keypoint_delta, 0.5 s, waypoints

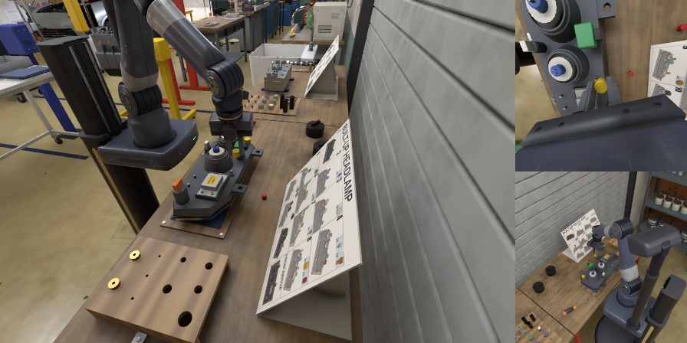R -77 396 598, 2 99 16, 100 0 -9, 23. Base. Camera 1417, -2 63 78, 100 3 0

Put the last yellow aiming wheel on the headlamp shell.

R483535494519499498474500506 B500500500
